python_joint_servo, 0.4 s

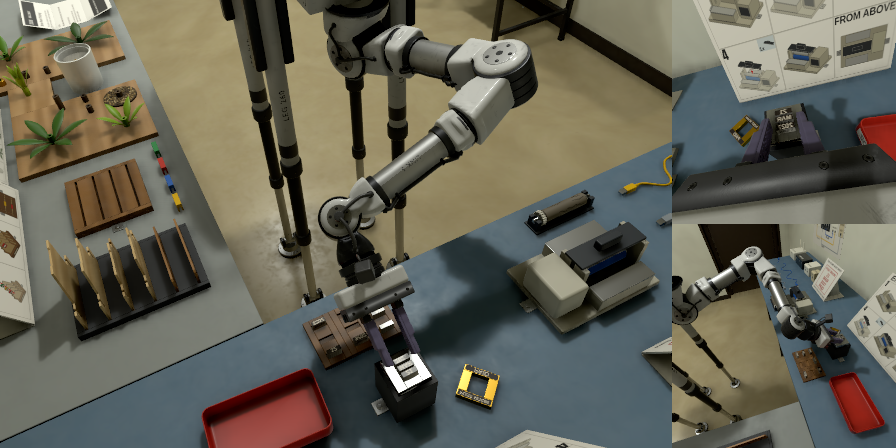R joints -24 105 104 111 140 77 -103, 833 -217 115, 84 3 -55, 4 -100 0, 35. Torso joints 541. Base. Camera 1190 -418 873, -63 22 -75, 40 91 -8
arm.servo_j([-0.423, 1.832, 1.819, 1.941, 2.437, 1.339, -1.803])
arm.gripper.move(0.035)
torso.move(0.541)
base.move(0.000, 0.000, 0.000)

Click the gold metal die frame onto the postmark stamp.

arm.servo_j([-0.657, 1.871, 1.780, 1.974, 2.392, 0.989, -1.531])
arm.gripper.move(0.072)
base.move(0.000, 0.000, 0.001)
